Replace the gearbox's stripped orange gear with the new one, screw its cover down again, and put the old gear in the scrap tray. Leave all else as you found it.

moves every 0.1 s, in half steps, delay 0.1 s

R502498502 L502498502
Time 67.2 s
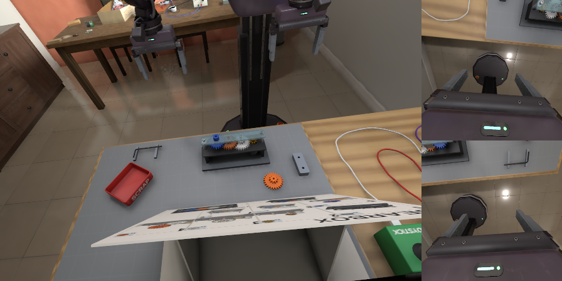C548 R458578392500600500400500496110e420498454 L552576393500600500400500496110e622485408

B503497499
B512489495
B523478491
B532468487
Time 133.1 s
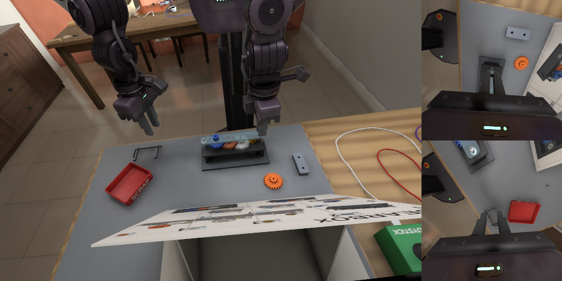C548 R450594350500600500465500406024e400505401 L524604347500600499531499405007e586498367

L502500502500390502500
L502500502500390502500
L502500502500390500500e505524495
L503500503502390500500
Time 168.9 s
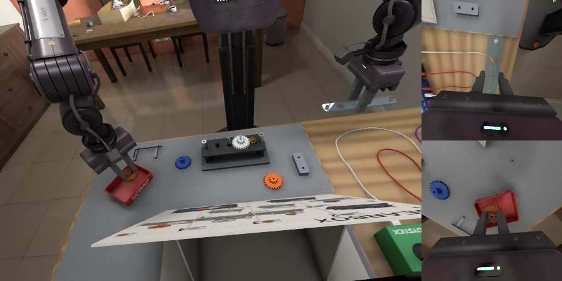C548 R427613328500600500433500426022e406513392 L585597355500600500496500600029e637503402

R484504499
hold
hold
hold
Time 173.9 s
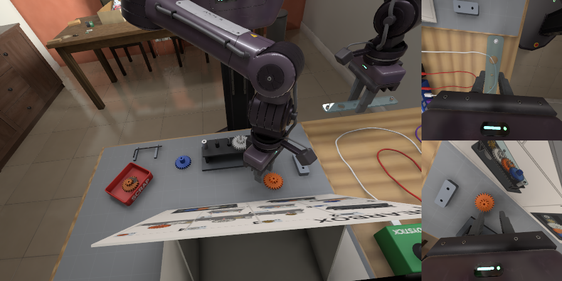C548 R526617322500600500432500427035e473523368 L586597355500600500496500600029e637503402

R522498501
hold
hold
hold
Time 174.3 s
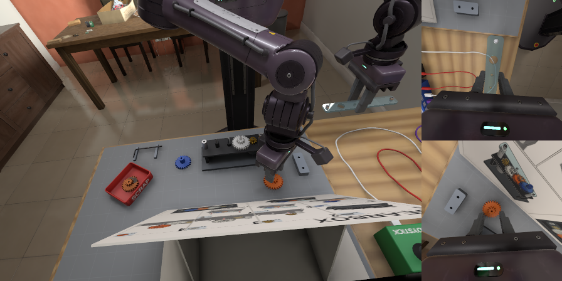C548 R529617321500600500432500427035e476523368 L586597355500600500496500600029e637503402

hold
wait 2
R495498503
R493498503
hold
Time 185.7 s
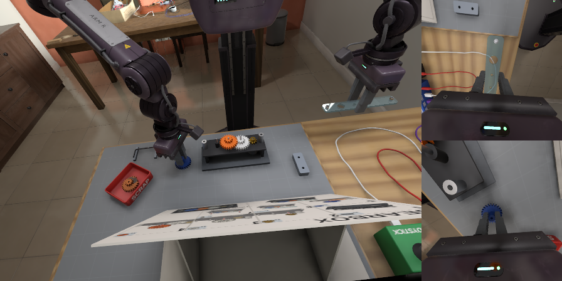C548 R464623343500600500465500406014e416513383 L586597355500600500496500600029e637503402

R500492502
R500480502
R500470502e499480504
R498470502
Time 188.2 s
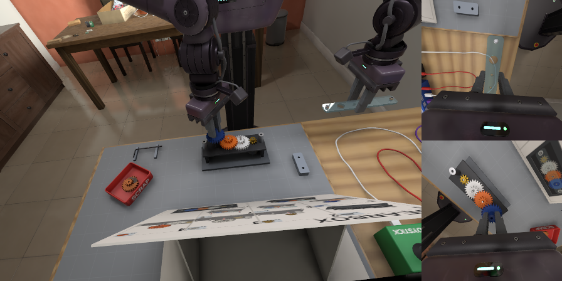C548 R493599345501600500442500418014e430503376 L586597355500600500496500600029e637503402

R498510502
R498510502
R498506502
R497504503
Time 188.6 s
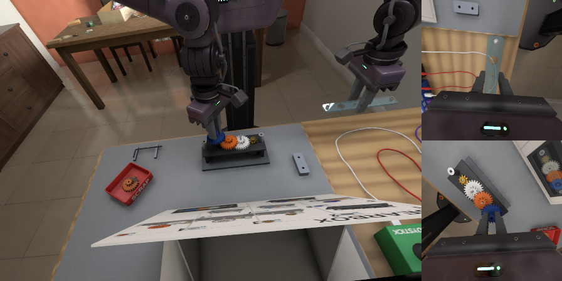C548 R493600345501600500442500418014e430504376 L586597355500600500496500600029e637503402

R497504503
hold
hold
hold
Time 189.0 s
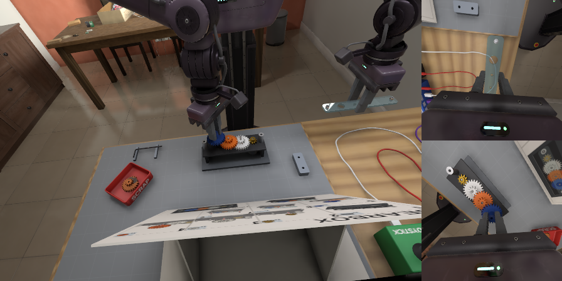C548 R493601345501600500442500418014e430504376 L586597355500600500496500600029e637503402

hold
R500504502
R500508502
R498510502
R498510502
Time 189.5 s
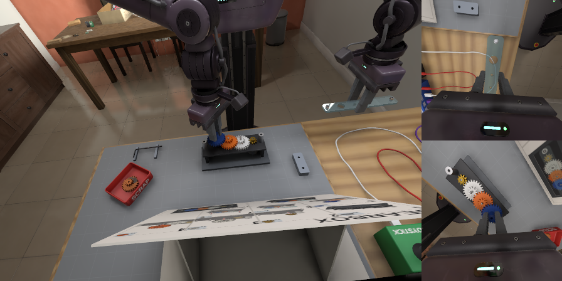C548 R493603345500600500442500418014e431505375 L586597355500600500496500600029e637503402

R498510502
R500508502
R500504502
hold
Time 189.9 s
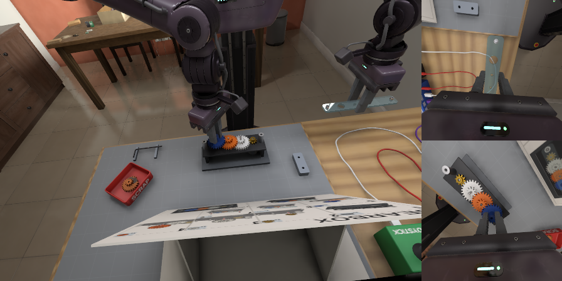C548 R493605345500600500442500418014e431506375 L586597355500600500496500600029e637503402

hold
R498500502500500500515
R498500502500500500510
hold
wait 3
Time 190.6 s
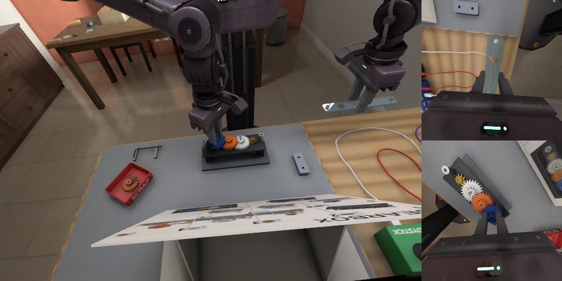C548 R493605345500600500442500418024e431506375 L586597355500600500496500600029e637503402

R499490504
R499474504500498500500e503482503
R489466504500476500500e496472509
R472470504498440500500e486470515
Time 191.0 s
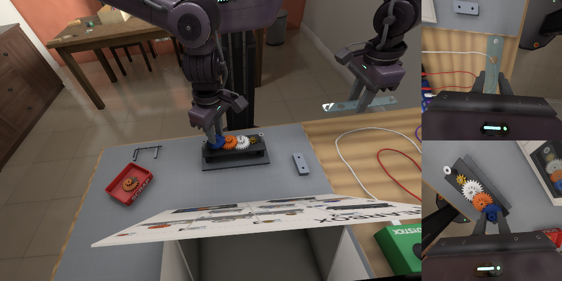C548 R493601345500600500445500417024e430503376 L586597355500600500496500600029e637503402

R460480506500416500500e477472520
R458486505500404500500e479472520
R462492506500400500500
R464494505500400500500
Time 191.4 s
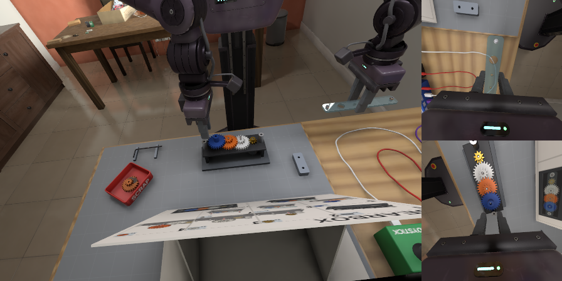C548 R485598346500600500506500400024e425496381 L585597355500600500496500600029e637503402

R466496507500400502500 L489498502
R468496505498398500500 L471498500
R468496505500398500500e483494515 L447498497
R468496505500400500500e483498513 L422498491
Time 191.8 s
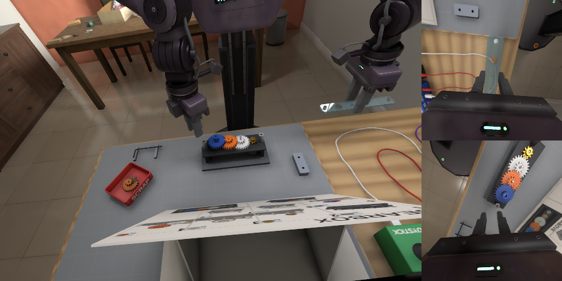C548 R478597347500600500573500432024e421494385 L582597355500600500496500600029e634502398

R468498505500400500500e479506512 L404498490
R469496503500398500500e479506512 L398496490
R470496506500398500500e479510512 L396496490
R472496506500398500500e481506512 L398498490
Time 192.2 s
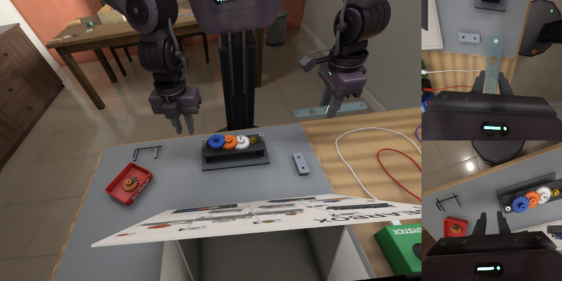C548 R471596347500600500600500502024e416495388 L561597352500600500496500600029e619498383

R472496506500400500500e479508514 L400498491
R470496506500400500500e481506514 L400498491
R470496506500400500500e484500515 L400498491
R470496506500398500500e483504515 L400498491
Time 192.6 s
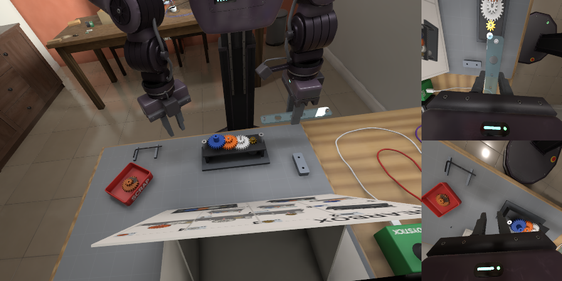C548 R465596348500600500571500571024e412495392 L538597350500600500496500600029e600497372

R468494505500398500500e480506516 L400498491
R466496505500400500500 L400498489
R464496507500400500500e480508518 L402500489
R464494507500402500500e477510522 L408504490
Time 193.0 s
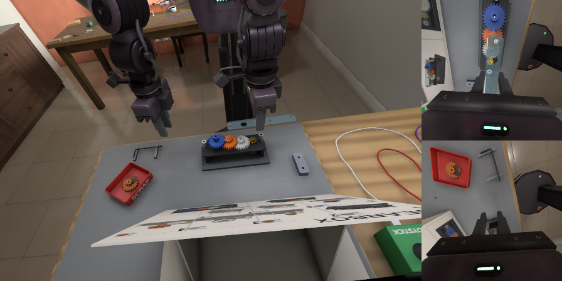C548 R457595349500600500502500600024e407496397 L516597347500600500496500600029e579499366

R466494507500418500500e484502519 L428510493
R474494507500440500500e491496514 L456518497
R485496505500464502500 L482516498
R496498501500486502500
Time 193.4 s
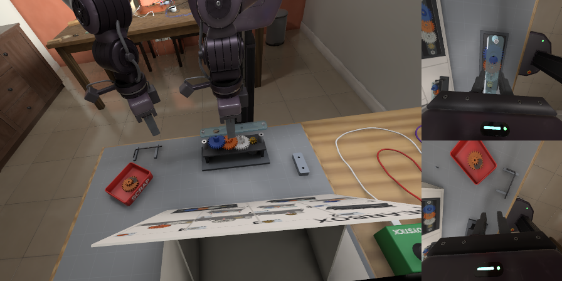C548 R450594350501600500449500586024e403496401 L502600346500600500496500600029e568502365

R502498500 L503500503
hold
hold
hold
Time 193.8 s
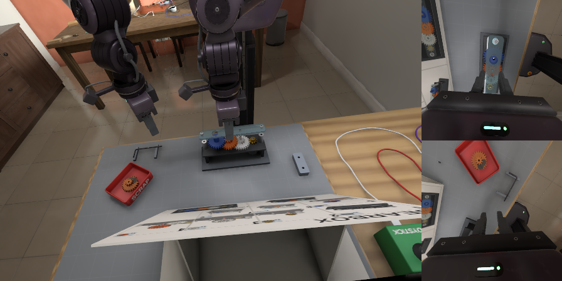C548 R450594350500600500447500585024e404496401 L502600346500600500496500600029e568502365

hold
hold
hold
R503498503 L506498501
R505498503 L508498502
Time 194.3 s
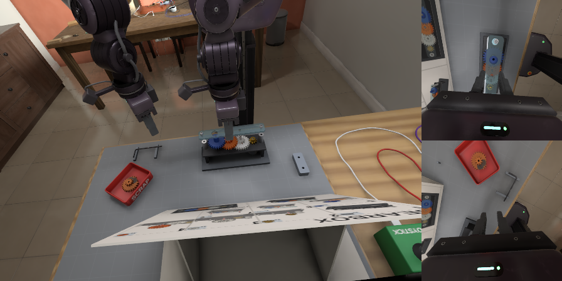C548 R450594350500600500447500585024e404496401 L502600346500600500496500600029e569502365

hold
hold
hold
L500506502
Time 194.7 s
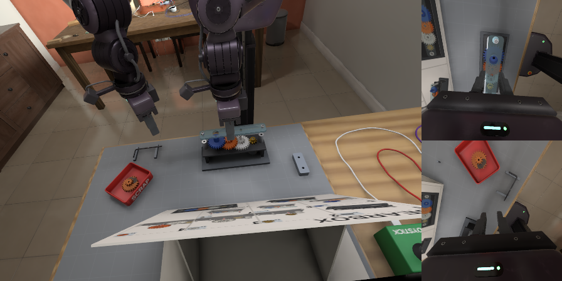C548 R450594350500600500447500585024e404496401 L502600346500600500496500600029e569502365

L500512502500500498500
L502510502
hold
L502500502
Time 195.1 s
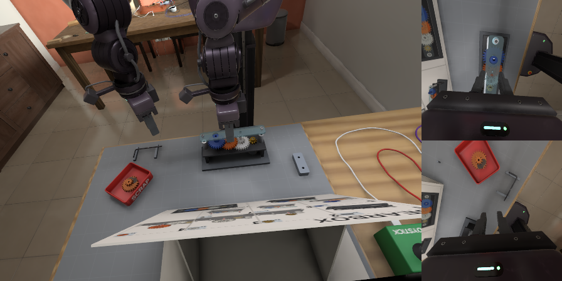C548 R450594350500600500447500585024e404496401 L502602346501600500496500600029e568503365

L502502502
L502504502
hold
L502500502
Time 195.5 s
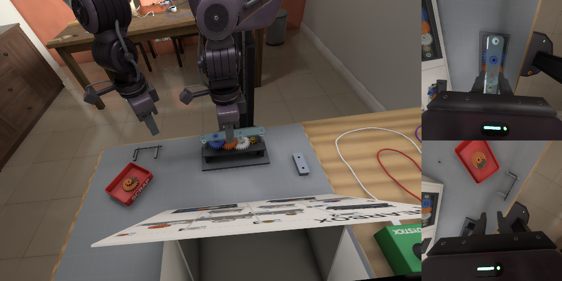C548 R450594350500600500447500585024e404496401 L502603346501600500496500600029e567504365

hold
hold
L503502503
L503506503500498502500
L503506503
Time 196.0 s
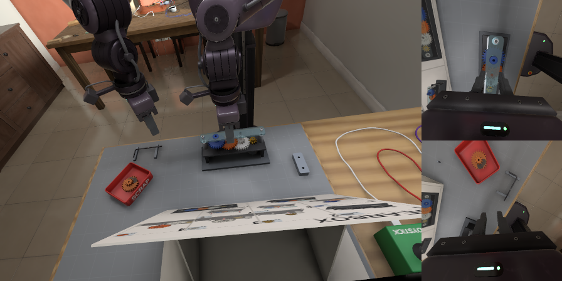C548 R450594350500600500447500585024e404496401 L502604346500600500495500600029e568504365

L502504502
L502504502
L502504502
L502504502
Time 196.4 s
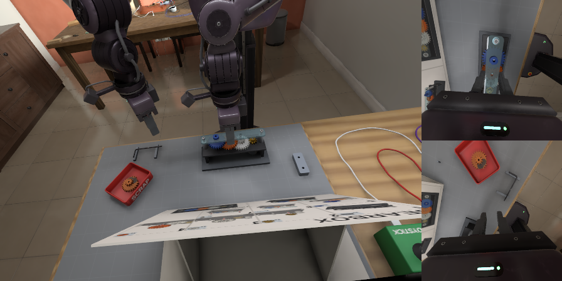C548 R450594350500600500447500585024e404496401 L502605346500600500495500600029e568505364

L502504502
L502504502
hold
hold
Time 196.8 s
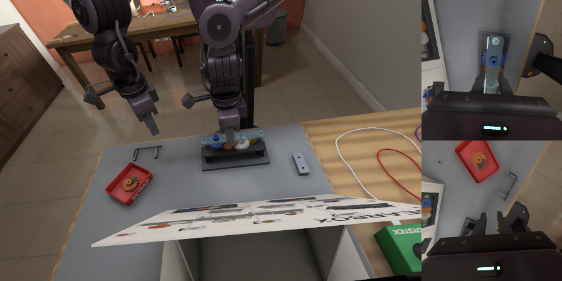C548 R450594350500600500447500585024e404496401 L502606346500600500495500600029e568506364

hold
hold
L503500503498500500515
L503500503498500500509
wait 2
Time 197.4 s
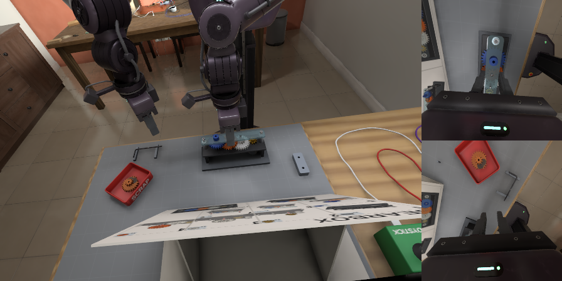C548 R450594350500600500447500585024e404496401 L502607346500600499495501600029e568506364

hold
hold
L502490500500498500500e493490503
L504472501500492500500
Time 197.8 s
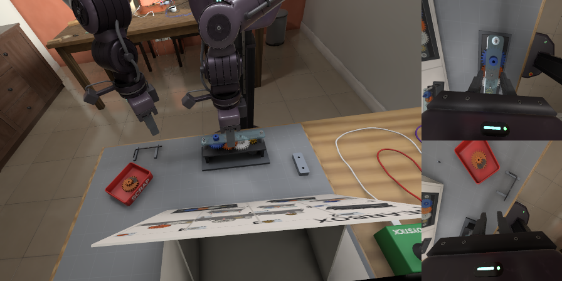C548 R450594350500600500447500585024e404496401 L502606346500600499494501600038e567505364

L516462503500468500500
L538462504502436500500
L553472503502414500500e555502500
L558484504500404500500e553494503
